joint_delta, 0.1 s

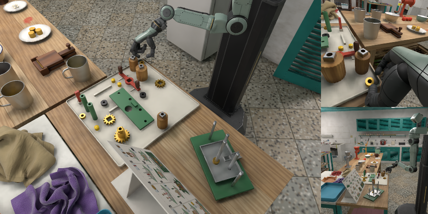R joints 53 -10 108 28 -64 -5, 435 -252 37, 30 31 -90, 71 -70 0, 16, tips 22 32 129, 23 81 131, 8 52 89, -13 49 80. Torso joints 738. Base. Camera 991 523 823, -41 -46 -79, -75 66 0

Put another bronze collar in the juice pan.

R474509466491534512499t500500500i500500500m500500500r500500500 B500500500
